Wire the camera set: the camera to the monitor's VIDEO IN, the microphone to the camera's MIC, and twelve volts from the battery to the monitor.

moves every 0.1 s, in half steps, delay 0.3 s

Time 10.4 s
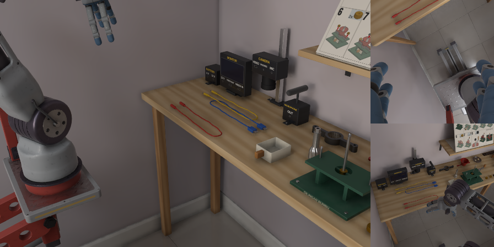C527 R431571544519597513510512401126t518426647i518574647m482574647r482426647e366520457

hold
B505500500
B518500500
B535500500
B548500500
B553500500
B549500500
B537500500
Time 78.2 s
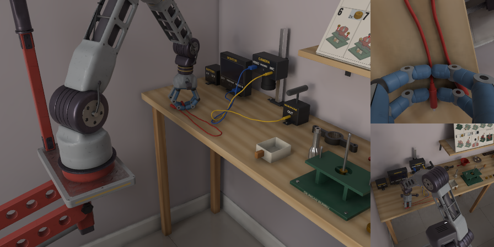C527 R486667608493600499403493478000t519492631i518506632m482514630r482487631e452534558

Rt500526474i500463457m500465466r500535465
Rt500526475i500463458r500535466
Rm500465467
Rt500526476r500536466
Rt501526475i500462457m500464466r500536465
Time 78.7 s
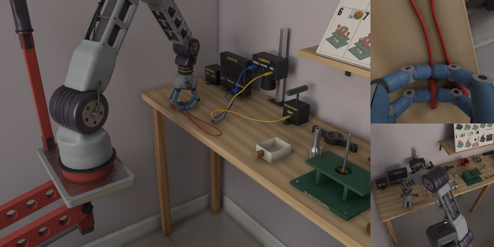C527 R485668608493600498403493478000t519493630i518506631m482511629r482490629e452534558

hold
hold
R503478507503502494500i500461457m500464465
R506456513510506489500t501526474i500461456m500463464r500537464
R508448526524518477500t501527474
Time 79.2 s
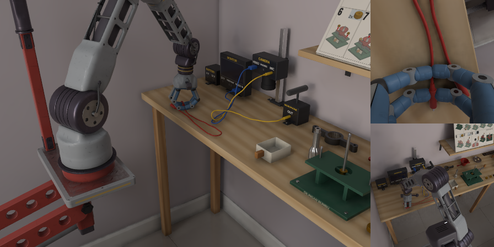C527 R485668608493600498403493478000t517494630i518506632m482510629r482490629e452534558

R512462536537530471500t501527473
R514472549543540472500i500460454r500538462
R519480556544546481500
R520486564542550492500t500528472m500463463
R521490570536554502500
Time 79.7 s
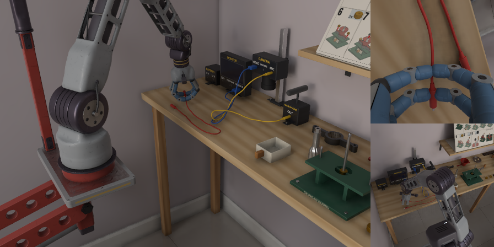C527 R488658614510598517401511494000t518494632i518506633m482510630r482490630e445528551

R523494574528558513500
R520496578521558522500
R520500578512558528500
R520504578501558531500
R521508574489554533500
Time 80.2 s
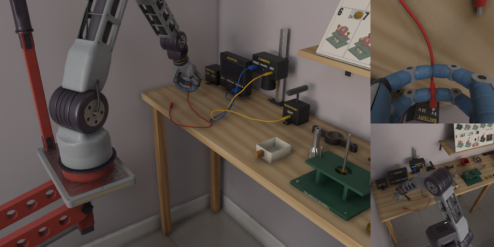C527 R493655630524590536408509538000t518494632i518506633m482510630r482490630e443529553

R519510570476548535500
R522518562466538533500
R526524555461528530500
R527526545468516523500
R531524533482506513500
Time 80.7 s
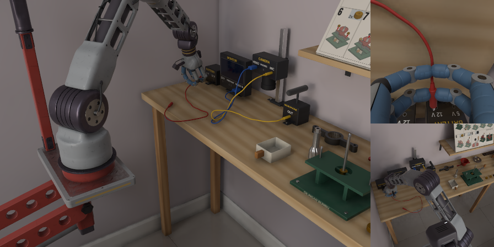C527 R498657651512597519440491579000t518494632i518506633m482510630r482490630e450541568

R525516520
hold
hold
hold
hold
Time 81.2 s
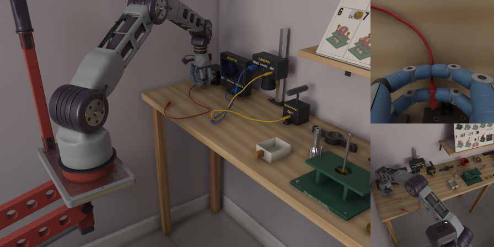C527 R504663659499600500449500586000t518494632i518506633m482510630r482490630e459563583

hold
hold
hold
hold
hold
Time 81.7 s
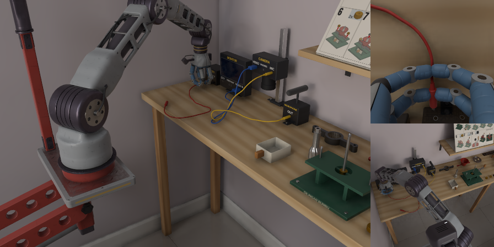C527 R504663659499600500448500586000t518494632i518506633m482510630r482490630e460563583

hold
hold
hold
hold
hold
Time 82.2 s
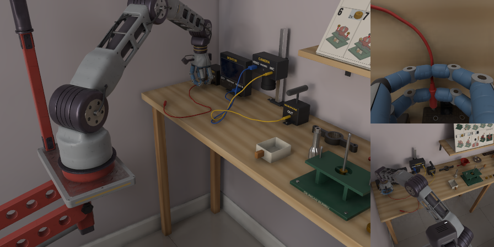C527 R504663659500600500448500586000t518494632i518506633m482510630r482490630e459563583

hold
hold
hold
hold
R502500502
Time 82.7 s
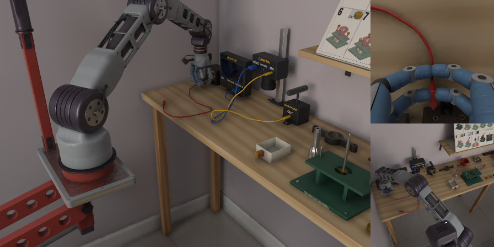C527 R504663659500600500448500586000t518494632i518506633m482510630r482490630e459563583

R505500507
R511500510498502500500
R514500512
R515500510
R513500510
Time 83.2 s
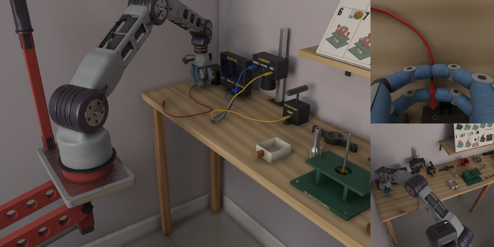C527 R504663660499600500448500586000t518494632i518506633m482510630r482490630e460564584

R509498508
R507502505
R509500506
R509500506
R511498506
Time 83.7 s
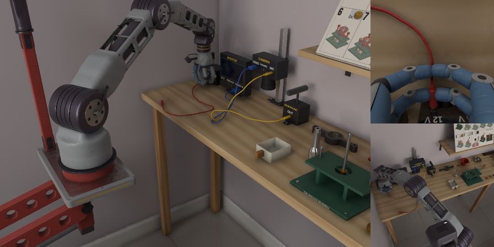C527 R507663662500600499449501586000t518494632i518506633m482510630r482490630e461568586

R515498506
R517498507
R519498507
R519498509
Rr500537462
